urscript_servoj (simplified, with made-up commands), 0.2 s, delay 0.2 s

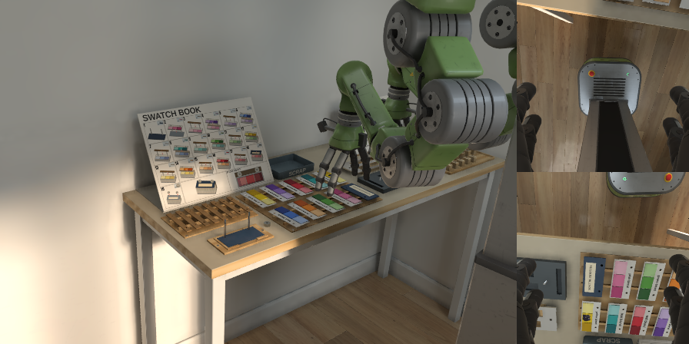R joints 12 -39 71 85 107 162 5, 377 -261 204, 0 0 -100, 0 100 0, 126, tips 18 -74 147, 18 74 147, -18 74 147, -18 -74 147. L joints -32 -55 84 83 121 146 -117, 313 54 203, 0 0 -100, 0 -100 0, 126, tips 18 74 147, 18 -74 147, -18 -74 147, -18 74 147. Torso joints 817. Base. Camera -363 1039 711, 65 -66 -39, -70 -72 4
right: servoj([0.2149, -0.6747, 1.2423, 1.4853, 1.8755, 2.8304, 0.0896])
right: rq_move(0)
right: set_thumb([0.018, -0.074, 0.147])
right: set_index([0.018, 0.074, 0.147])
right: set_middle([-0.018, 0.074, 0.147])
right: set_ring([-0.018, -0.074, 0.147])
left: servoj([-0.5547, -0.9536, 1.4686, 1.4400, 2.1128, 2.5569, -2.0449])
left: rq_move(0)
left: set_thumb([0.018, 0.074, 0.147])
left: set_index([0.018, -0.074, 0.147])
left: set_middle([-0.018, -0.074, 0.147])
left: set_ring([-0.018, 0.074, 0.147])
set_torso([0.817])
set_base([0.000, 0.000, 0.0000])

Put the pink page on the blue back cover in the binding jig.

right: servoj([0.2233, -0.6846, 1.2441, 1.4949, 1.8791, 2.8289, 0.0836])
left: servoj([-0.5670, -0.9598, 1.4691, 1.4480, 2.1079, 2.5593, -2.0357])
set_base([0.071, 0.053, -0.1169])
